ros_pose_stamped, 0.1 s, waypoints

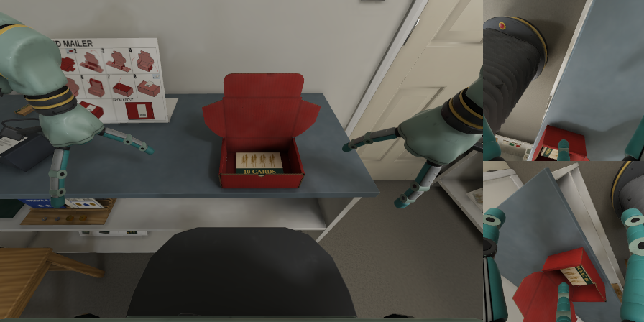R 354 -310 975, 26 0 -97, -48 86 -13, 142, tips 0 -82 147, 71 41 147, -71 41 147. L 377 323 941, -7 1 -100, 63 77 -3, 142, tips 0 109 127, 95 -55 129, -94 -54 130. Base. Head 0 49. Camera 102 -4 1271, 66 0 -75, 0 -100 0
right_pose: {position: {x: 0.3535, y: -0.3102, z: 0.9746}, orientation: {x: -0.258, y: 0.957, z: -0.035, w: 0.126}}
right_gripper: {position: 0.1421}
right_thumb: {thumb_x: 0.0000, thumb_y: -0.0822, thumb_z: 0.1467}
right_index: {index_x: 0.0709, index_y: 0.0413, index_z: 0.1471}
right_middle: {middle_x: -0.0707, middle_y: 0.0413, middle_z: 0.1469}
left_pose: {position: {x: 0.3772, y: 0.3228, z: 0.9414}, orientation: {x: -0.336, y: -0.941, z: 0.005, w: 0.036}}
left_gripper: {position: 0.1421}
left_thumb: {thumb_x: 0.0000, thumb_y: 0.1089, thumb_z: 0.1271}
left_index: {index_x: 0.0951, index_y: -0.0550, index_z: 0.1290}
left_middle: {middle_x: -0.0938, middle_y: -0.0539, middle_z: 0.1300}
base: {forward: 0.0000, left: 0.0000, turn_left: 0.000}
head: {pan: 0.001, tilt: 0.849}

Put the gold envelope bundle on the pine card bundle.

right_pose: {position: {x: 0.3534, y: -0.3094, z: 0.9754}, orientation: {x: -0.258, y: 0.957, z: -0.036, w: 0.126}}
right_thumb: {thumb_x: 0.0000, thumb_y: -0.0828, thumb_z: 0.1463}
right_index: {index_x: 0.0713, index_y: 0.0416, index_z: 0.1467}
right_middle: {middle_x: -0.0706, middle_y: 0.0410, middle_z: 0.1471}
left_pose: {position: {x: 0.3771, y: 0.3235, z: 0.9407}, orientation: {x: -0.334, y: -0.942, z: 0.008, w: 0.035}}
left_thumb: {thumb_x: 0.0000, thumb_y: 0.1098, thumb_z: 0.1264}
left_index: {index_x: 0.0951, index_y: -0.0551, index_z: 0.1289}
left_middle: {middle_x: -0.0956, middle_y: -0.0558, middle_z: 0.1284}
base: {forward: 0.0000, left: 0.0723, turn_left: 0.000}
head: {pan: 0.005, tilt: 0.846}
